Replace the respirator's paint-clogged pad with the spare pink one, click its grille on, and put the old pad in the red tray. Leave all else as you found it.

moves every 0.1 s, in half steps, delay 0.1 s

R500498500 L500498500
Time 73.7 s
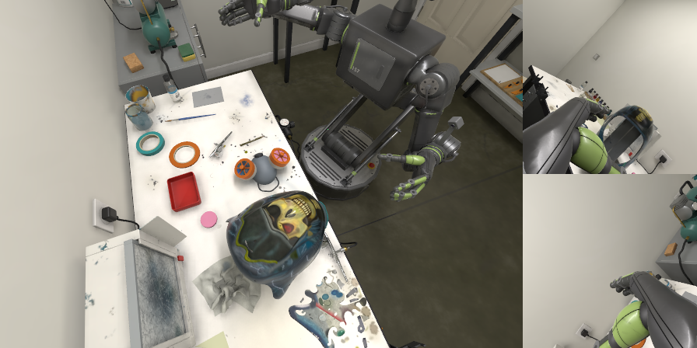C562 R477591425450509414414501550096t515488623i521606624m504606625r487607622l472604602e493625510 L575640324400503498498519598096t515512623i521394624m504394625r487393622l472396602e645713375

E490502
E464507
E431513
E404519
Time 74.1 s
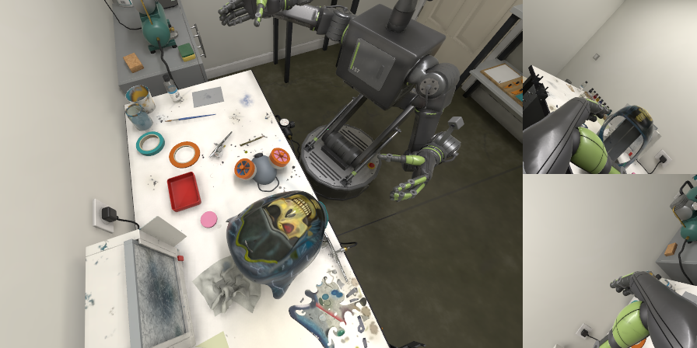C562 R477591425450509414413501550096t515488623i521606624m504606625r487607622l472604602e493625510 L575640323400503498498519598096t515512623i521394624m504394625r487393622l472396602e645713375

E393521
E403519
E431514
hold
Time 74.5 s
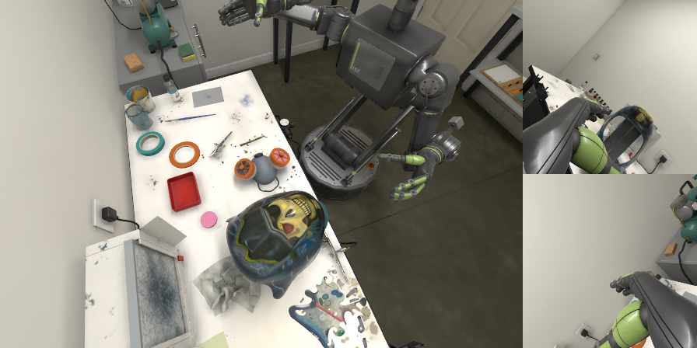C562 R477591425450509414413501550096t515488623i521606624m504606625r487607622l472604602e493625510 L575640323400503498498519598096t515512623i521394624m504394625r487393622l472396602e645712375

hold
hold
hold
hold
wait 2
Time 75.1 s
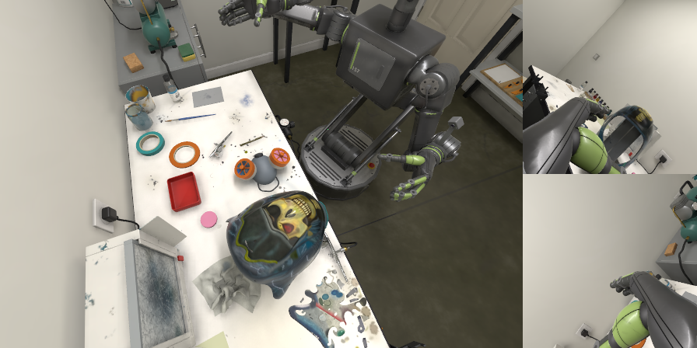C562 R477591425450509414413501550096t515488623i521606624m504606625r487607622l472604602e493625510 L575640323400503498498519598096t515512623i521394624m504394625r487393622l472396602e645712375

B504500504
B514502514
B528504527
R493504491 B541506538
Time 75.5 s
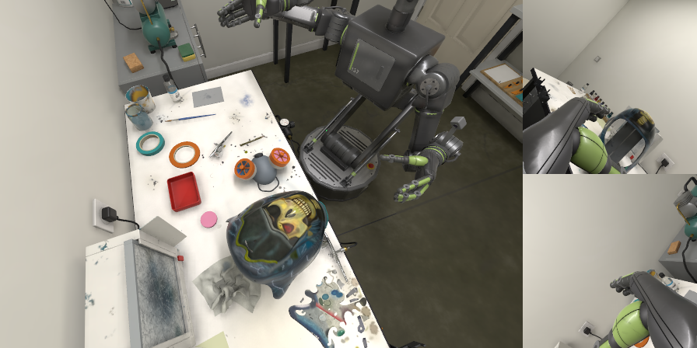C562 R476590420453508412412501548096t515488623i521606624m504606625r487607622l472604602e490625506 L577639321400502495495519598096t515512623i521394624m504394625r487393622l472396602e645712374

B551508546
B556509552
B556509553
B553509551
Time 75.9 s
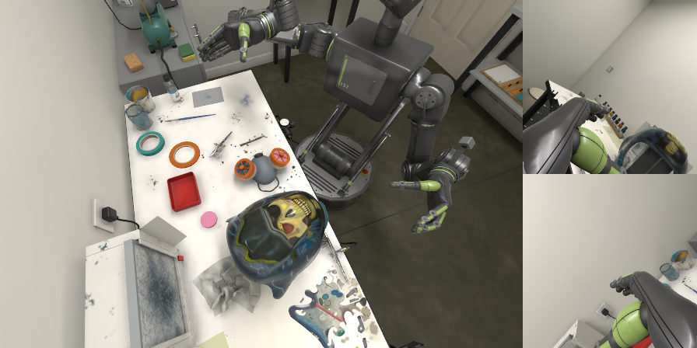C562 R467591381466509406406502534096t515488623i521606624m504606625r487607622l472604602e471625473 L581641299402503480481519596096t515512623i521394624m504394625r487393622l472396602e642712363

B546508544
B537506535
B525503524
B512501512
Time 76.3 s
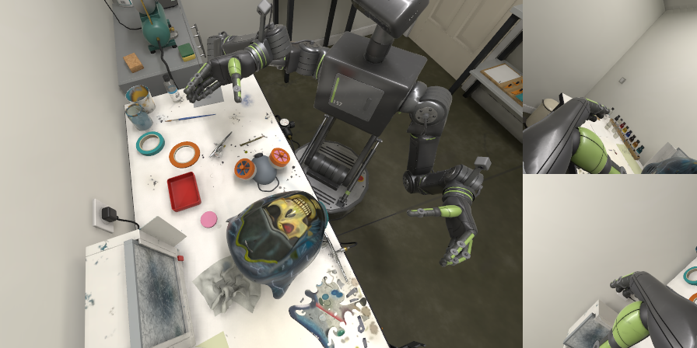C562 R466591349478509403403501522096t515488623i521606624m504606625r487607622l472604602e456624438 L589641281405503468469519593096t515512623i521394624m504394625r487393622l472396602e641712353

hold
hold
hold
hold
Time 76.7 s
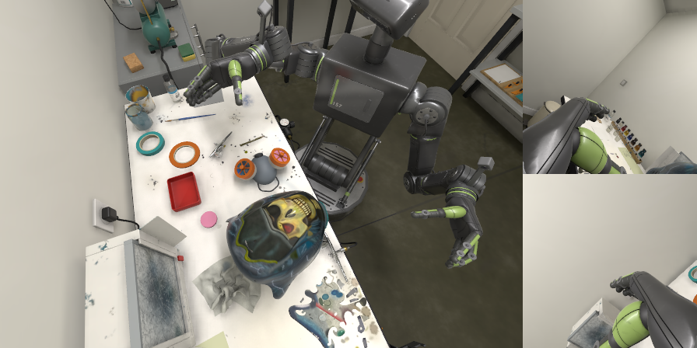C562 R466590348479509403402501521096t515488623i521606624m504606625r487607622l472604602e454624433 L590640282406502467468519593096t515512623i521394624m504394625r487393622l472396602e641713352

hold
hold
hold
L501498503
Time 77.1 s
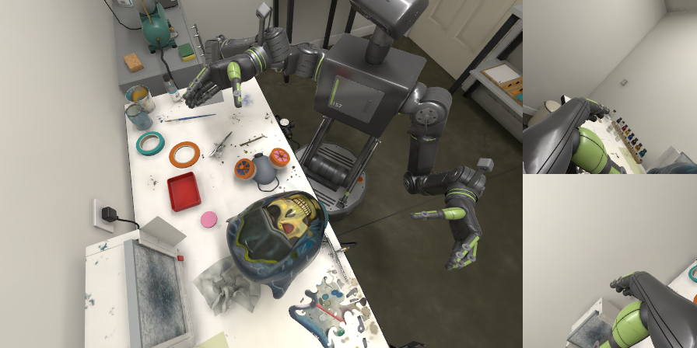C562 R466591347479509403402501521096t515488623i521606624m504606625r487607622l472604602e454625433 L590640281406503467468519593096t515512623i521394624m504394625r487393622l472396602e641712351

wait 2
Lt511493502i500495498m500498500
Lt543468499i502485493m500490498r500495498l499499499
Lt559437483i504470481m500476494r498486495l496494496
Lt544416463i505471479m500462483r496472485l492487490
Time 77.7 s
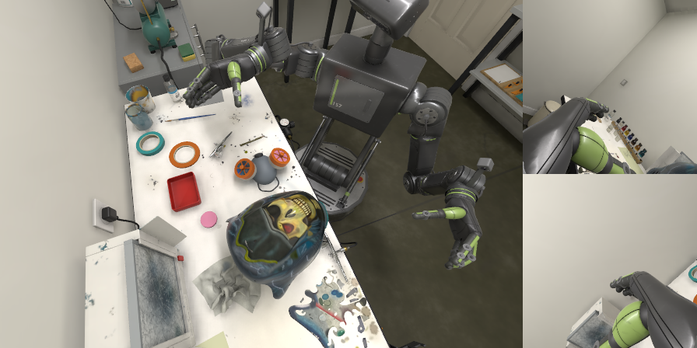C562 R466591347479509403402501521096t515488623i521606624m504606625r487607622l472604602e454625433 L590640281406503467468519593096t532503625i522388622m504390625r487392621l472396602e641713351

Lt499415453i504477479m500466480r496471481l491485487
Lt482446468i502490490m501484488l492488488
Lt484477486i501497496m501492492r499493494
L500498500t492495498i497508508m500501501
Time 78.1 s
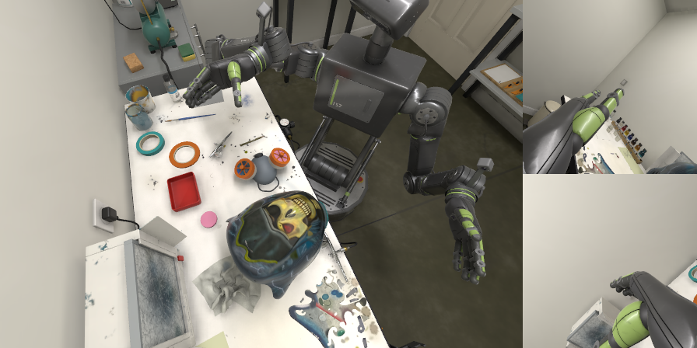C562 R466591347479509403402501521096t515488623i521606624m504606625r487607622l472604602e454625433 L590640281406503467468519593036t566405580i527357598m504350606r483360603l463383592e641713351

Lt496509507i491534525m499529517r500516511l499500499
Lt490523511i491566529m499582514r503561518l503530514
Lt481536509i494575518m502599474r506593489l512568502
Lt469543497i498556503m503569452r506578456l515574472
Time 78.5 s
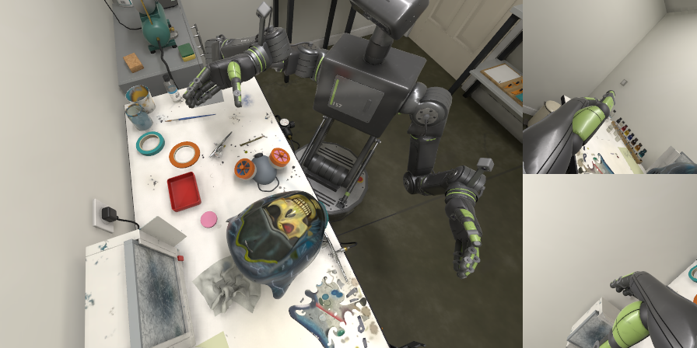C562 R466591347479509403402501521096t515488623i521606624m504606625r487607622l472604602e454625433 L590640281406503467468519593005t555409585i518391623m503387624r484383616l462389597e641712351

Lt475533493m503525459r504538452l510545457
Lt484521493l506512468
Lt495507498i500504499m500501495r501501492
Lt496503499i501504499r500499495l501499496
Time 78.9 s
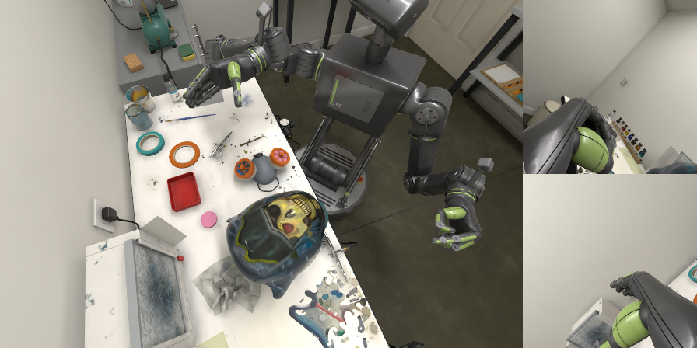C562 R466591347479509403402501521096t515488623i521606624m504606625r487607622l472604602e454625433 L590640281406503467468519593000t525452582i516446626m506456576r490460571l477462564e641712351

Ri499500500m500496500 Li501504499
Ri497500500m500476497r500484501l500495502 Li501504499
Ri496500500m501450480r500456492l502471507 Li500503499l500500499
Ri495500500m502446456r502438465l506442491 Li500501500
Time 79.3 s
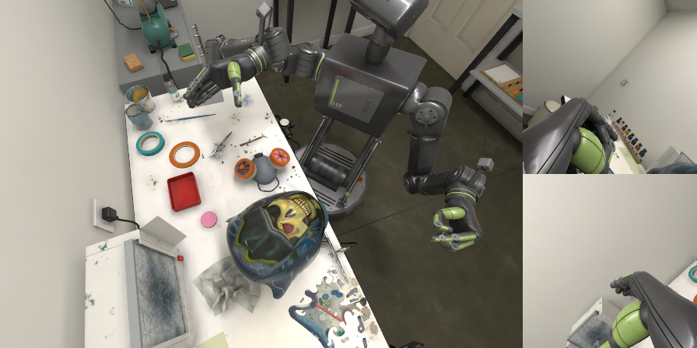C562 R466591347479509403402501521096t515488623i520606624m504598625r487603622l472603603e454625433 L590640281406503467468519593000t521455581i517451625m506457574r490459566l478461560e641712351

Rm502467457r503454448l507442463
Rm501488475r502480458l505469455
Rr501497481l501493468
Rm500499495l500502488
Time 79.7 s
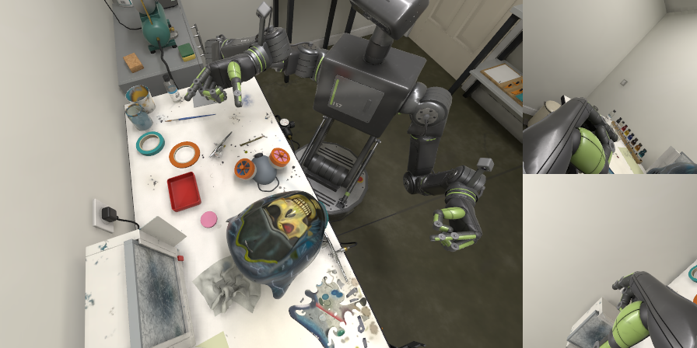C562 R466591347479509403402501521072t515488623i515605624m506545579r490540574l479538573e454625433 L590640281406503467468519593000t521455581i517452625m506457574r490459566l478461559e641712351

Rr500500498l500500496
Rt500501501i500498501r500501497l500500498
R499504502502498501500t500505502i500493502r500501497 L496500507496504498500
R499510502503494499500 L494502517493508496500
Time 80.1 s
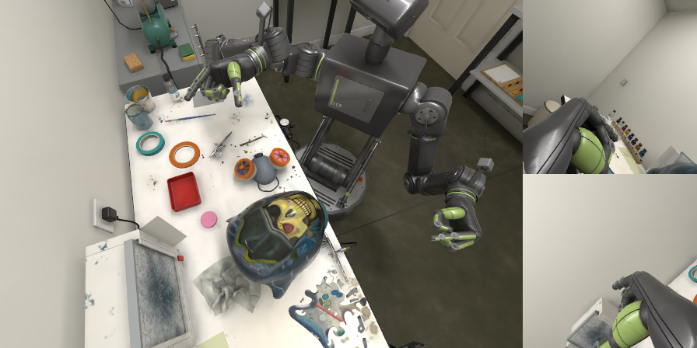C562 R466591347479509403402501521071t515488623i515605624m506544575r490540568l479539560e454625433 L590640281406503467468519593000t521455581i517452625m506457574r490459566l478461559e641712351

R498520504504488500500t500505501 L487504529487514495500
R497528505508482502500t500506501i500494501 L482506540480520495500
R495536506511480501500t500521503i501480503m500500497r500500497l501501498 L478506547477526493500
R493542505513476502500t500508501i500493501m500500499r500500499l500500499 L477506551475528492500
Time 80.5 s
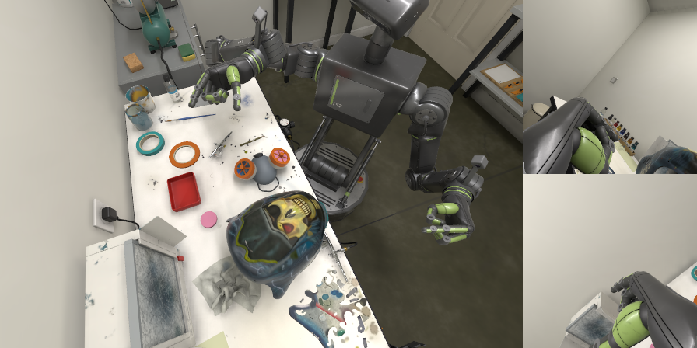C562 R466595348487513402401500513061t515495625i515597626m506544575r490540566l478539560e453628438 L587642287403503477479529593000t521455581i517452625m506457574r490459566l478461559e646713357

R494544504513474502500t500495498i500507498m500500501r500500501l500500501 L477508551475528492500
R496544504513476500500t500489498l500500501 L477508551478526491500
R496544504513476500500m500500501r500500501 L477508551478526491500
R495544502513474502500 L475508550475528492500
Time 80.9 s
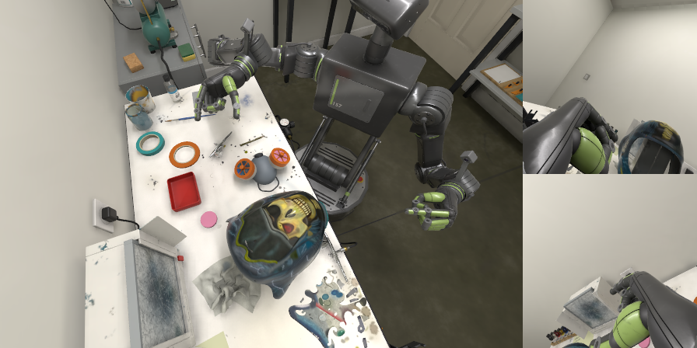C562 R465606349505523403400499494057t515498625i515596626m506544574r490540566l479539560e452635450 L582643299400507496500546589000t521455581i517452625m506457574r490459566l478461559e656711363

R495546502513474502500 L475508550475528492500
R494546504513476500500 L475508550475528492500
R494544504513476500500 L474508552476528490500
R495544502513474502500 L475508550476528490500
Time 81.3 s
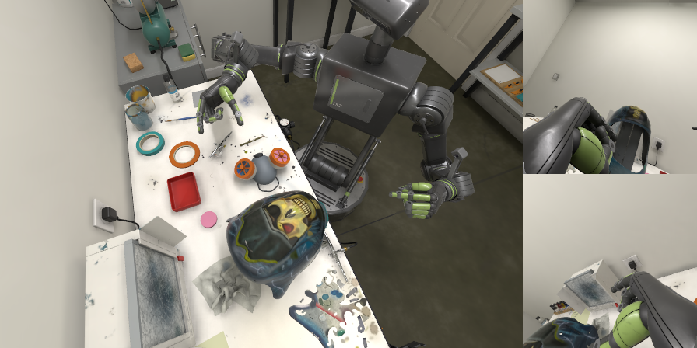C562 R465616349523532408403500475060t515496625i515598625m506544575r490540566l479539559e454639461 L576646311402515515521561576000t521455581i517452625m506457574r490459566l478461559e659709363

R495546502513474502500 L475508550475528492500
R495546502513476502500 L475508550475526492500
R496544500513476502500 L472508551476526490500
R496544500513476500500 L466508550476526490500
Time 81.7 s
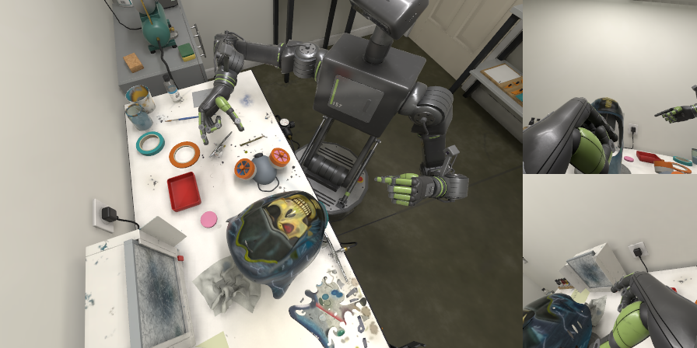C562 R464627350540541418410502457060t515496625i515598625m506544575r490540566l479539559e456641468 L571648323408525531539572557000t521455581i517452625m506457574r490459566l478461559e658709360

R496546500513474500500 L458510548474524489500
R497546501513474502500e502500505 L447512547473522486500e477490448
R497546501513476502500 L435514545473520486500
R496544500513476502500 L425514543473520486500
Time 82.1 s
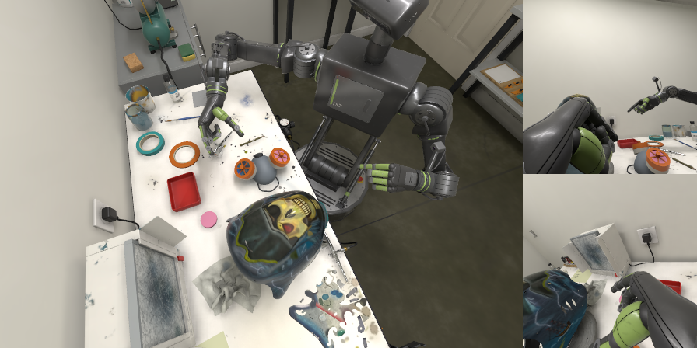C562 R464637351554548431419506441060t515496625i515598625m506544575r490540566l479539559e456642469 L561651335418540541555577534000t521455581i517452625m506457574r490459566l478461559e654707351

R497546501513474502500 L416516538472516484500
R497546501513474502500 L407518534472512484500e424476428
R498544499513476502500 L400520530474508485500e405482441
R498544499513476502500 L397520526475504483500e396480449
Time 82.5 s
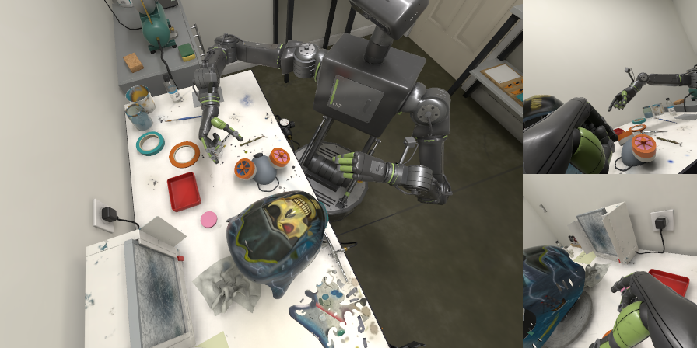C562 R463648352565554447432512428060t515496625i515598625m506544575r490540566l479539559e455643467 L543656344430558540567574509000t521455581i517452625m506457574r490459566l478461559e642703335

R500546500513474502500 L397520522477502484500e392478461
R500546500513474502500 L396518519478502486500e391476472
R502544501513476502500 L394518518478502486500e393474482
R500544500513476502500 L394518518478502486500e395468490
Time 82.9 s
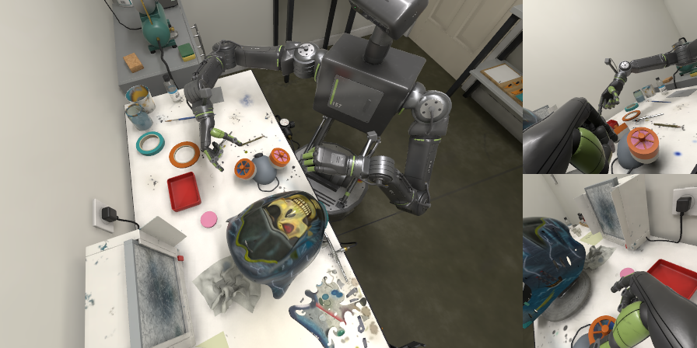C562 R463658352573559466447519417060t515496625i515598625m506544575r490540566l479539559e454646461 L520662349439573531575565493000t521455581i517452625m506457574r490459566l478461559e618698326

R500540500513476502500 L398518520478504486500e403460492
R502536501511480501500 L402516520479504487500e420442480
R502528501508484502500 L420514516482502491500e442434473
R502518501506488501500 L444508510488500494500e459452484
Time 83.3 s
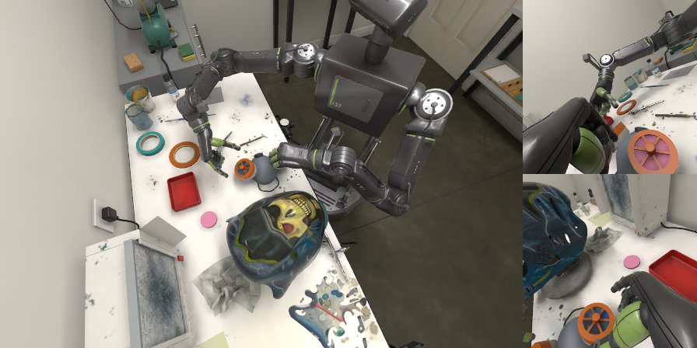C562 R463668353577562485462526411060t515496625i515598625m506544575r490540566l479539559e453648454 L498667353449584519582554480000t521455581i517452625m506457574r490459566l478461559e598688322

R504508500 L468502506493500496500e471476496
Le488494501
hold
hold
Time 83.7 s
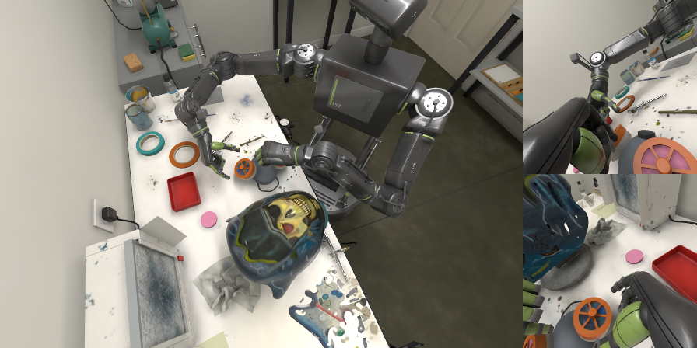C562 R462671353578562491466529410060t515496625i515598625m506544575r490540566l479539559e453649452 L490669355453587514583549475000t521455581i517452625m506457574r490459566l478461559e592681320

hold
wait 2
R504496502
L504496502
hold
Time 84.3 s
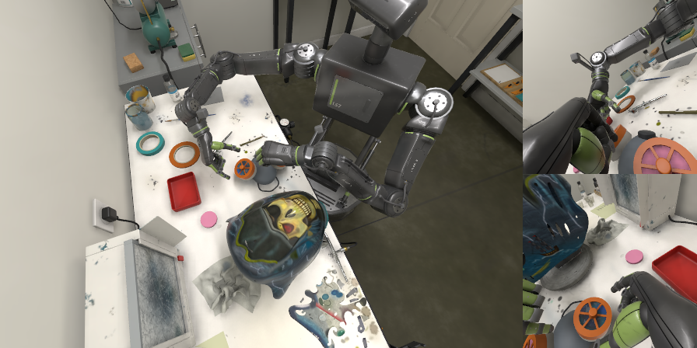C562 R463671354578562491466528410060t515496625i515598625m506544575r490540566l479539559e453649452 L490669355452587514583550476000t521455581i517452625m506457574r490459566l478461559e592681320

R503496499
hold
R504498500 L503500499
R514504498 L500516500
R522508496 L497530501
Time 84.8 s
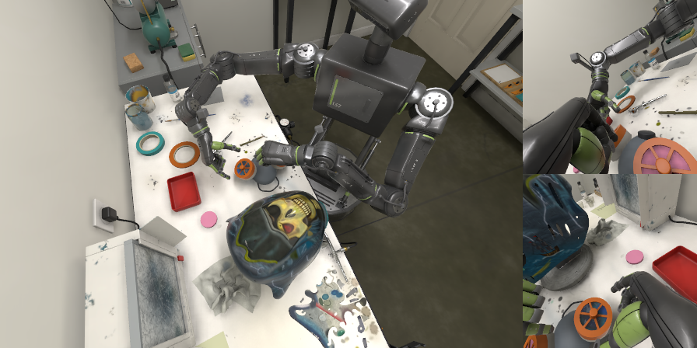C562 R463671353578562490466528410060t515496625i515598625m506544575r490540566l479539559e453649452 L490669355452587514583550476000t521455581i517452625m506457574r490459566l478461559e592681320

R525512495501498503500 L497530501501500503500
R527512496t500504500i500494501 L498528499
R524512497 L501524498
R521510497i500495500 L503522499
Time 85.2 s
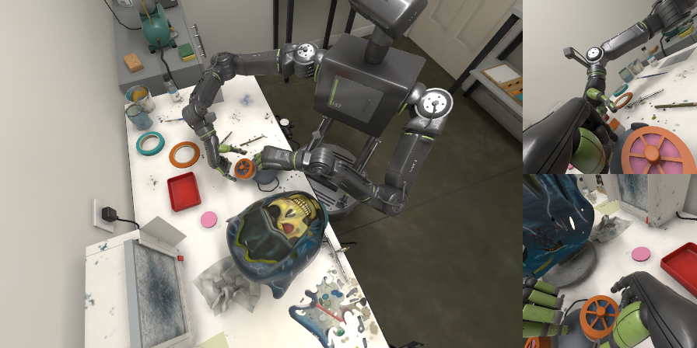C562 R468674352577563492467528410056t515498625i515595626m506544575r490540566l479539559e453650452 L489676355452586514583551476000t521455581i517452625m506457574r490459566l478461559e594685322

R519510498t500503500i500497500 L502520501
R514508498t500504500i500497500 L504522502
R507504499i500496500 L502522501
Rt500503500 L499522502i500503499
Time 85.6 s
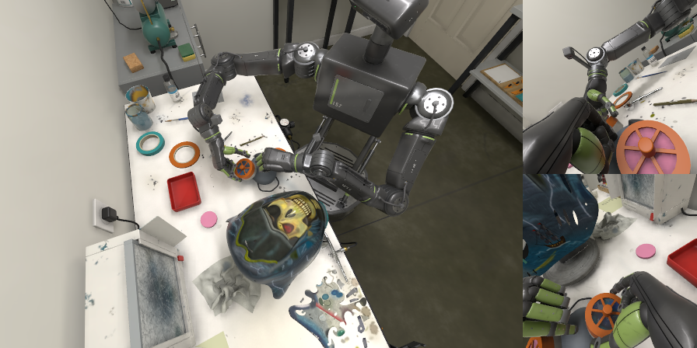C562 R472676352577563491467528410050t516502625i515591626m506544575r490540566l479539559e453651452 L489678355450585514582552476000t521455581i517449625m506457574r490459566l478461559e595687322

Rt500503500i500502500
Rt500503500 Li501504499
Rt500499500i499500500 Li501505499
Rt500515500i501482500m500500498r500500498l500500499
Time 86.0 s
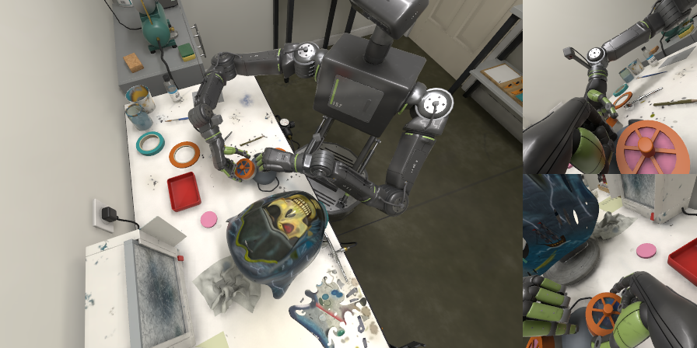C562 R472676352577563491467528410048t516504625i515592626m506544575r490540566l479539559e453651452 L489678355450585514582552476000t521455581i517450625m506457574r490459566l478461559e595687323

Rt501531497i502466497m500500497r500500497l500500497 Li501505498
R498500499t502542492i504457492m500500497r500500497l501500497
Rm500500497r500500497 Li501508497
Rt502542491i503458491m500500497r500500497l501501498 Li501510497
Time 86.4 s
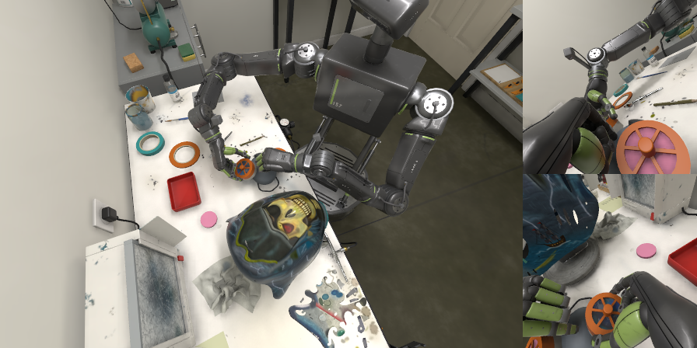C562 R472676352577563492467528410044t516507625i516588626m506544571r490540563l479539557e453651452 L489678355450585515582552476000t521455581i517449625m506457574r490459566l478461559e595687323

Ri503458491m500500497r500500497l501500498
Rm500500497r500500497l500500498
Rm500500497r500500497l500500498 Li501507498
R496496498 L502524501i501508497
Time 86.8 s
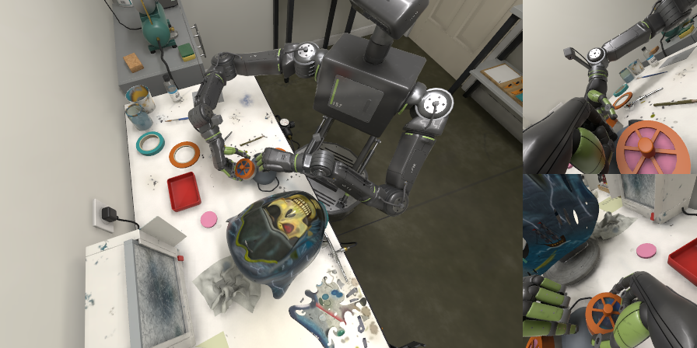C562 R472676352577563491467528410044t517507625i516588626m506544567r490540560l479540554e453651452 L489678355450585515582553476000t521455581i517450625m506457574r490459566l478461559e595687323

R495488497m500500497r500501498l500501498 L502528501
R493482496 L502530501i501507498
R488478496 L503534499
R490478497m500501498r499501499l500501499 Li501508497
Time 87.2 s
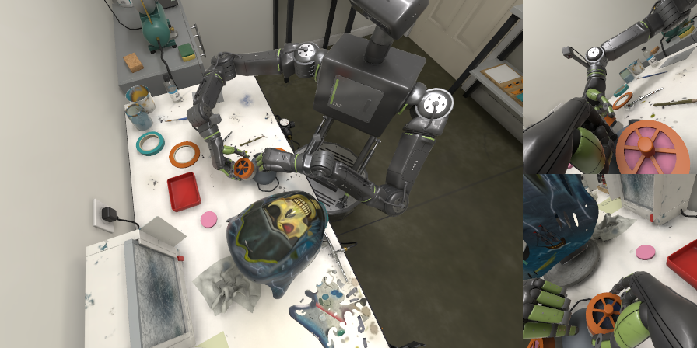C562 R471674352577563491466528410044t515507625i516588626m506544564r491541558l479541552e453651452 L489678355449585515581553476000t521455581i517450625m506457574r490459566l478461559e596687323

R492478494 L502534501i502510496
R492482494 Li502511496
Rr500501499 Li502510497
hold
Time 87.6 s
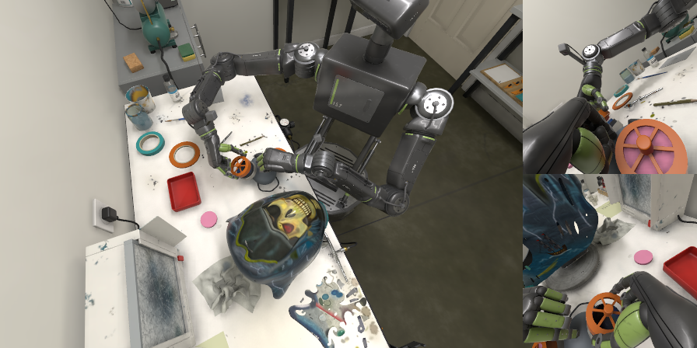C562 R469670351577563491467528410044t515507625i516588626m506545563r490542557l478541551e453650450 L490678355449584515581553476000t521455581i516448626m506457574r490459566l478461559e596688323

Li502513496
Li502513495
Li502514495
R498500499t503538493i503461493r500501499
R489498499499502506500t503533495i502466495 L499530502
R479498498496502512500t502529496i501470496 L497526501i503516494
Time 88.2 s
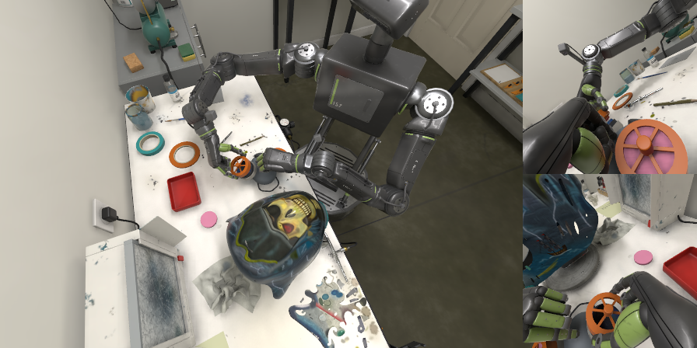C562 R469670351577563491467528410044t515507625i516588626m506545563r490543556l478541551e452650450 L489678355449584515581554476000t521455581i517449626m506457574r490459566l478461559e596688323

R466496496493502519500t502526497i501472497 L497524501
R457496496492502525500t501524497i502474497 L499522502i503515494
R451496495492504529500t501523498i503476498 L502522501
R449498494491504531500t500522498i502477498
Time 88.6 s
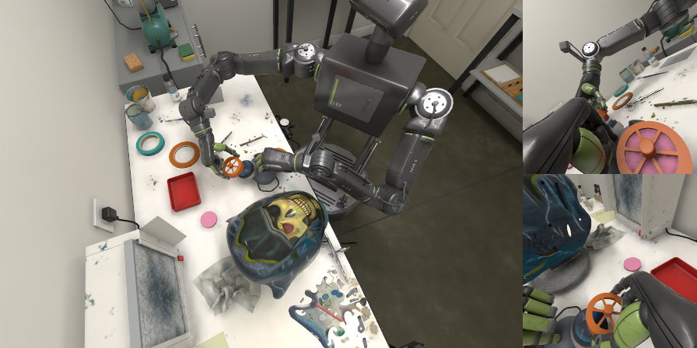C562 R461670350567573487462519410045t516507625i514588626m506545563r490543556l478541551e452649451 L489678355449585515582553476000t521456581i517452624m506457574r490459566l478461559e595687323

R448506496491504531500i502478498e501494512 Li502512495
R453522496490504529500t500521499i501479499e502498514
R470548498493502519500e502506514
R487568500496500512500t501521499
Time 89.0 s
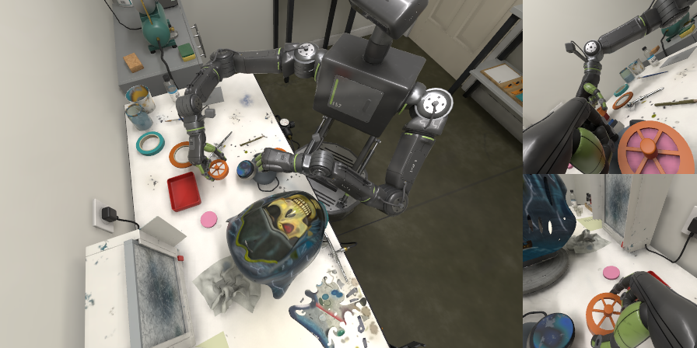C562 R449673349549585480456503410045t516506625i515588626m506545563r490543556l478541551e453648453 L488677354449585514582553476000t521456581i520452625m506457574r490459566l478461559e595687323

R497560501 Li499512495
R500540500t501520499
R502528501 Li497511495
R504520502t501514500i501486500
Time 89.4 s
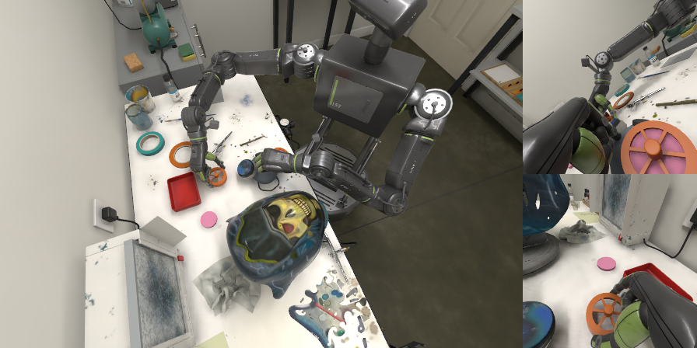C562 R446686349545587478456500410045t516506625i515588626m506545563r490543556l478541551e453651454 L488677354449585514582553477000t521456581i525454624m506457574r490459566l478461559e595687322

R502510501t500504500i500496500
R501504498t500499500i500501500 Li501510496
Rt500497500i500504500 Li503511495
Rt500495500i500505500m500500501r500500501 Li502511495
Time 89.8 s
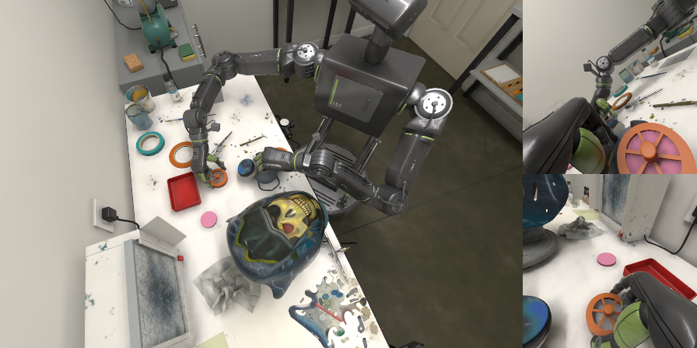C562 R446689349544587478456500410047t516505625i515590625m506545563r490543556l478541551e453652455 L489677355450585515582552476000t521456580i518455624m506457574r490459566l478461559e595687323

Rt499491500i500509500m500499505r500499502l501498503 Li502509496
Rt499493500i500506500m500498507r500498506l500498505 Li501509496
Rm500498508r500499504l500499504 Li500509496
Rm500500506r500497504l500500502 Li501509496
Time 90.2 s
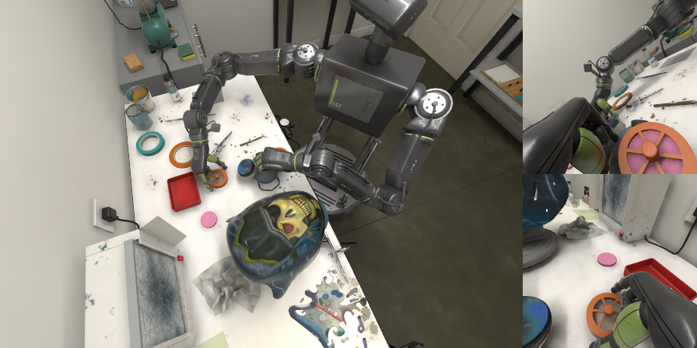C562 R446689349544587478456500410060t515496625i515599625m506544567r490542559l479540554e453652454 L489677355450585515582553476000t521456581i518454624m506457574r490459566l478461559e595687323

Rm500501504r500498504l500500502
Li501508496
hold
Rm500500501r500501501l501500502 Li501510496
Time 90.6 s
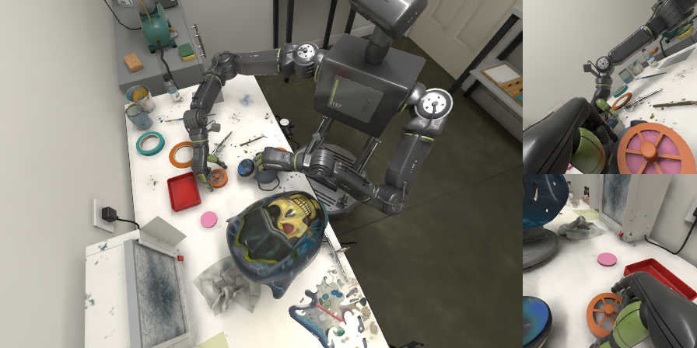C562 R447689349544587478456500410061t515495625i515598626m506544573r490539564l478540557e453652454 L489677355450585515582553476000t521456581i517453624m506457574r490459566l478461559e595687323

R501494498t500506500i500494500r500501502l501500502 Li501509496
R501478498t500511500i500489500 Li502510496
R499458497502500496500t500504500i500497500 Li500508497
R499440497505500485500t500505500i500495500m500500499r500500499 Li501508497
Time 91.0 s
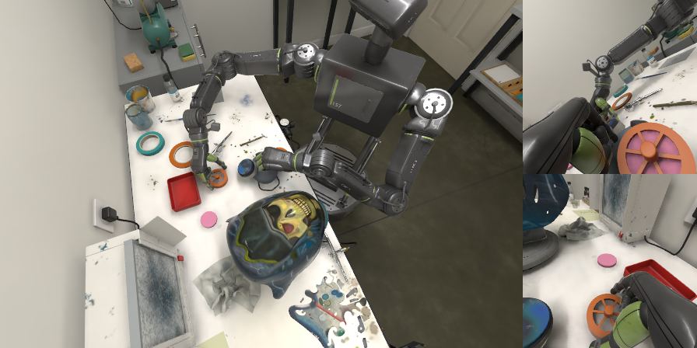C562 R447687349545587478456500410052t515501625i515592626m506544574r490540566l479539559e453651454 L489677355450585515582553476000t521456581i517453624m506457574r490459566l478461559e595687323

R503432499509498473500m501500500r499500500 Li500507497
R517442502510496467500t500502500i500497500m500500501
R535458506510496467500t500499500i500501500m500500501
R550476512511496470500t501507500i501493500m500500499r500500499l500500499
